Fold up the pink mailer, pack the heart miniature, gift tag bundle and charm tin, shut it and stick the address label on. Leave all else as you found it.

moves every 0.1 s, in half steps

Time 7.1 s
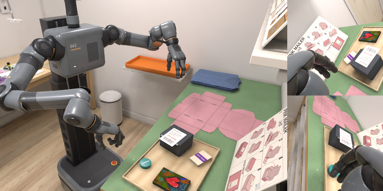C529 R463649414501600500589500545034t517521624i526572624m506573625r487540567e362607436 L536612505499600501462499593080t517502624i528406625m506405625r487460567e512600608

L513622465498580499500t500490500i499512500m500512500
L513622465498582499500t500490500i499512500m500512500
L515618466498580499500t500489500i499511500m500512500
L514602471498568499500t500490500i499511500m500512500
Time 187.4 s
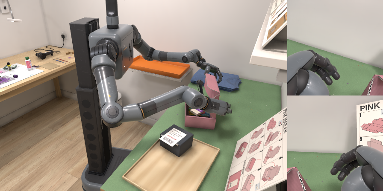C529 R590644476531564571591501459047t516515623i526578624m506578625r487540567e465628437 L606643555501564424400500499046t517485624i526422625m506422625r487460566e508629643

R502500501
hold
hold
R500500517498496499500 L482502487500498500500
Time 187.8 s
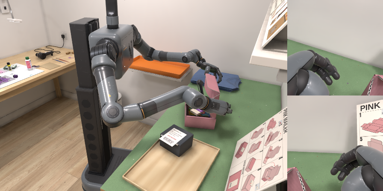C529 R591644476531564570591500460047t516515623i526578624m506578625r487540567e465628438 L606643555501564424400500499046t517485624i526422625m506422625r487460566e508629643

R498502533498492499500 L468504477500494500500
R494500535500492500500 L469502475500498500500
R491500533500490500500 L478500472500506500500
R495500534500488500500t501500501 L485500469500512500500
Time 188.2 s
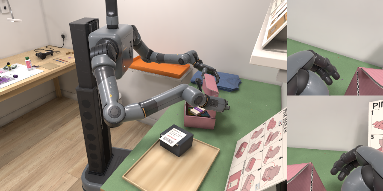C529 R589644484526564572594500466046t516516623i526578624m506578625r487540567e466629438 L600644549500565424400500500046t516484624i526422625m506422625r487460566e505632641

R500500534500488500500 L489502467500512500500
R505500534500488500500 L493500468500512500500t501501500
R505500531500490500500 L495500469500510500500
R503500520 L498500482
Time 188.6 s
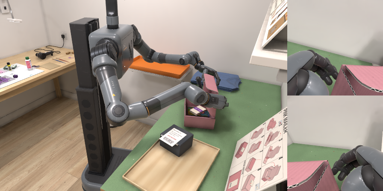C529 R590644491520564574597500474046t516516624i526578624m506578625r487540567e470628439 L598644543494565424400500508046t516485623i526422625m506422625r487460566e509631640

Rt502499500 L499500494t502501500
hold
Lt502500500
Rt501500500m500499500 Li500501500m500501500
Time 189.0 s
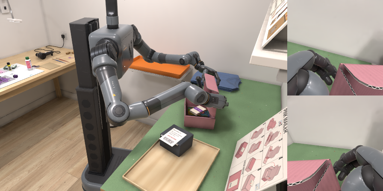C529 R590644491520564574597500474046t517515624i526578624m506578625r487540567e470628439 L599644543494565424400500508047t517485623i526422625m506422625r487460566e509631639

R496500505504500501500t500505500i500496501m500494500 L495500496494500501500t501495500i500505500m500505500
R490498510508500499500 L489500492490500500500t500495500
R491498513510500497500t500505500i500495500m500494500 L489500487490500500500t500495500i500505500m500505500
R499498514t501504500i499493500m500494500 L496500485t500496500i500505500m500506500
